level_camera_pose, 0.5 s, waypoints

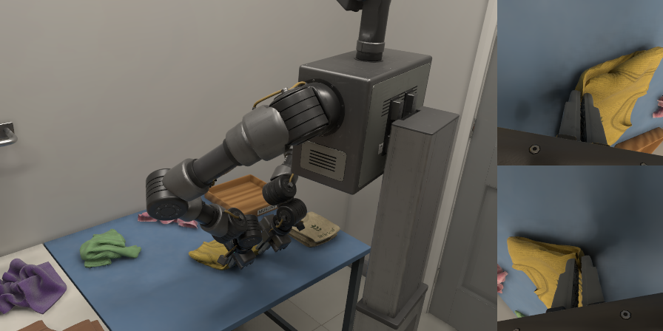R 76 923 1360, -41 86 30, 53 50 -69, 6. L -21 923 1279, -23 86 46, -58 -50 64, 3. Base. Camera 1755, 2 41 91, 100 -4 0
R519731590459586530553550431006 L495731570477586546442450564003 B500500500

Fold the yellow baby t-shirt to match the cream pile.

R520730589459586530554550432024 L496730569477586546442450564024
